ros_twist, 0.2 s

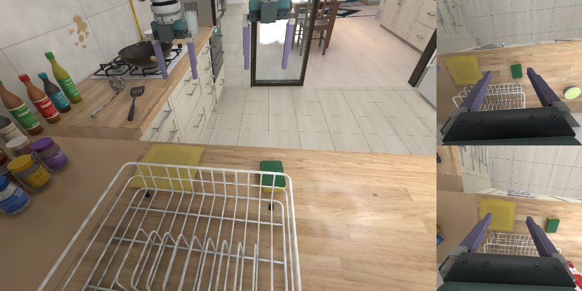R 233 -266 266, 0 -1 -100, 0 100 -1, 78. L 249 -28 298, 0 0 -100, 0 100 0, 80. Camera 792 -32 507, -73 -19 -66, -17 98 -9

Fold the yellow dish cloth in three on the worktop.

right_twist: {linear: {x: 0.152, y: 0.043, z: -0.056}, angular: {x: -0.07, y: 0.00, z: 0.00}}
right_gripper: {position: 0.038}
left_twist: {linear: {x: 0.114, y: 0.163, z: -0.027}, angular: {x: 0.00, y: 0.00, z: 0.00}}
left_gripper: {position: 0.080}
